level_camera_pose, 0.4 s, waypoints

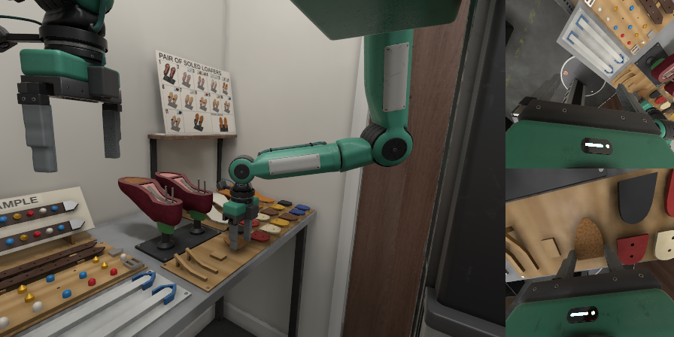R -20 329 658, 0 100 0, 56 0 83, 54. L -227 52 336, 0 100 0, 7 0 100, 110. Base. Camera 353, 1 18 98, 100 -5 0
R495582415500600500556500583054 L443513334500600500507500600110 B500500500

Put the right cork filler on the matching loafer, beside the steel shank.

R493561416500600500556500583043
